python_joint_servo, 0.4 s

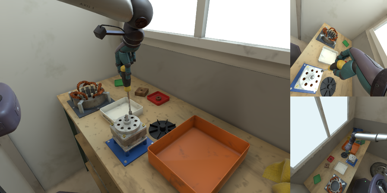R joints 61 45 47 82 5 72 -103, 507 -158 1122, 0 -1 -100, 18 98 -1, 23, tips 15 26 124, 24 63 125, 7 65 125, -10 41 58, -21 40 52. Torso joints 800. Base. Camera 221 -652 1360, 51 69 -51, 78 -62 -5
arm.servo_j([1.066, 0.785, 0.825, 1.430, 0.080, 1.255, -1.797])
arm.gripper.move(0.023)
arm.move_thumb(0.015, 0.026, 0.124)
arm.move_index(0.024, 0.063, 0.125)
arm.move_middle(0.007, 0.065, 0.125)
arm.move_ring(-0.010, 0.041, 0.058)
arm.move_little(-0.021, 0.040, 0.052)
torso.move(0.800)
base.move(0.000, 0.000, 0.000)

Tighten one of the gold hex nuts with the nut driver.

arm.servo_j([1.096, 0.435, 0.683, 1.870, 0.392, 0.503, -1.128])
arm.gripper.move(0.008)
arm.move_thumb(0.017, 0.044, 0.120)
arm.move_index(0.022, 0.054, 0.122)
arm.move_middle(0.006, 0.055, 0.122)
arm.move_ring(-0.010, 0.041, 0.057)
arm.move_little(-0.022, 0.042, 0.051)
